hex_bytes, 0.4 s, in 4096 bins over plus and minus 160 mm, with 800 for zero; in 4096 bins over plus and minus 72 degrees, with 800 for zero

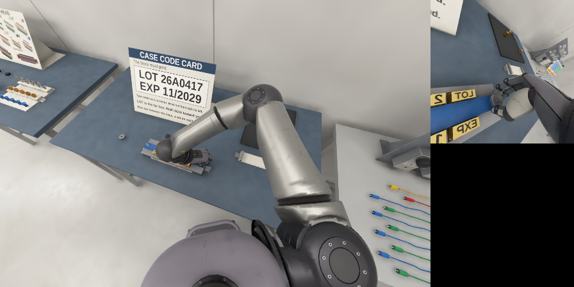R -56 590 268, -1 100 0, 95 1 31, 16, tips 7 21 103, 25 47 105, 3 51 104, -8 36 47. Base. Head -10 59. Camera 647, 0 86 52, 100 0 0

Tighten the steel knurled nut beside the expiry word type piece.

7FC8047FE800800800BF773B62A8B38778ED85D7F6905877800800800800800800800800
